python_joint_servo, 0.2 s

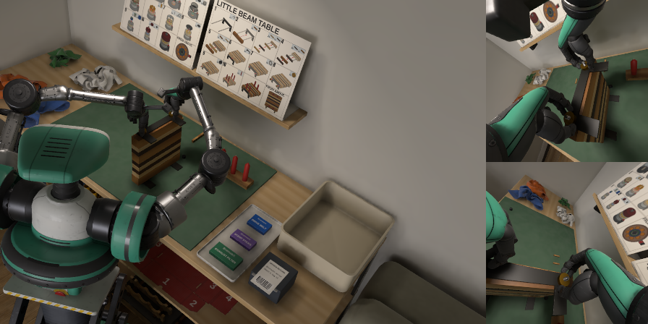R joints 112 35 -82 68 98 -70 -6, 651 -132 1084, 0 0 -100, 76 65 0, 23, tips 15 29 125, 24 67 126, 6 66 126, -10 40 66, -21 39 59. L joints 136 9 -104 89 89 -84 93, 519 -60 1084, 0 -1 -100, -97 -26 0, 23, tips 15 -28 124, 24 -66 126, 6 -66 125, -10 -40 65, -21 -39 59. Torso joints 209. Base. Camera -799 -521 2232, 74 5 -67, 19 -97 14
right.servo_j([1.947, 0.608, -1.437, 1.193, 1.704, -1.229, -0.108])
right.gripper.move(0.023)
right.move_thumb(0.015, 0.029, 0.125)
right.move_index(0.024, 0.067, 0.126)
right.move_middle(0.006, 0.066, 0.126)
right.move_ring(-0.010, 0.040, 0.066)
right.move_little(-0.021, 0.039, 0.059)
left.servo_j([2.378, 0.157, -1.823, 1.553, 1.558, -1.466, 1.618])
left.gripper.move(0.023)
left.move_thumb(0.015, -0.028, 0.124)
left.move_index(0.024, -0.066, 0.126)
left.move_middle(0.006, -0.066, 0.125)
left.move_ring(-0.010, -0.040, 0.065)
left.move_little(-0.021, -0.039, 0.059)
torso.move(0.209)
base.move(0.000, 0.000, 0.000)

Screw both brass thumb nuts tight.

right.servo_j([1.917, 0.581, -1.388, 1.117, 1.781, -1.265, -0.307])
right.gripper.move(0.007)
right.move_thumb(0.015, 0.033, 0.124)
right.move_index(0.023, 0.065, 0.125)
right.move_middle(0.006, 0.064, 0.125)
left.servo_j([2.384, 0.102, -1.832, 1.499, 1.581, -1.552, 1.720])
left.gripper.move(0.008)
left.move_thumb(0.016, -0.030, 0.124)
left.move_index(0.024, -0.065, 0.126)
left.move_middle(0.007, -0.066, 0.125)
left.move_ring(-0.010, -0.040, 0.066)
